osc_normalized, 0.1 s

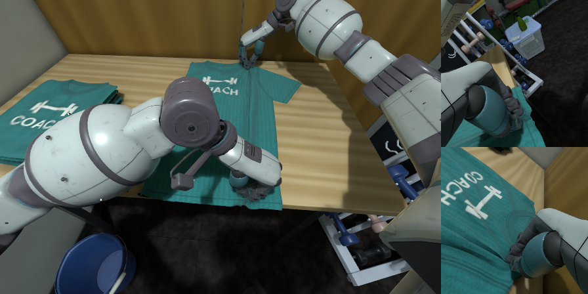R 850 -535 22, 4 -3 -100, 61 79 0, 0, tips 19 57 152, 31 62 154, 6 62 154. L 360 -187 22, -1 -1 -100, 56 83 -1, 0, tips 21 -45 154, 31 -63 155, 6 -64 154. Base. Head -30 52. Camera 242 -37 421, 53 -31 -79, -50 -87 0

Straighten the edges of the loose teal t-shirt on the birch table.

[0.000, 0.000, 0.000, 0.000, 0.000, 0.000, 1.00, 0.000, 0.000, 0.000, 0.000, 0.000, 0.000, 0.000, 0.000, 0.000, 0.000, 0.000, 0.000, 0.000, 0.000, 0.000, 1.00, 0.000, 0.000, 0.000, 0.000, 0.000, 0.000, 0.000, 0.000, 0.000, 0.000, 0.000, 0.000, 0.000, 0.000]
